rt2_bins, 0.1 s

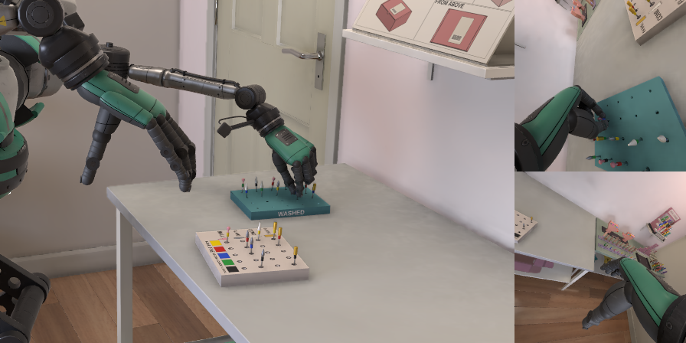R 370 -418 294, 0 0 -100, 100 0 0, 96, tips 15 -12 123, 21 106 124, 4 106 125, -13 107 122, -28 104 102. L 662 298 41, 26 18 -95, -62 79 -2, 0, tips 15 -36 124, 16 -53 126, 7 -44 72, -10 -40 65, -21 -39 58. Camera 438 -1421 614, 8 95 -30, 100 -7 4

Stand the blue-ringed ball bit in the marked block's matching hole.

0 128 128 128 128 128 128 0 128 128 128 128 128 128 128 128 128 128 128 128 128 128 128 128 128 130 123 131 128 255 128 128 128 128 128 128 128 128 128 128 128 128 128 128 128
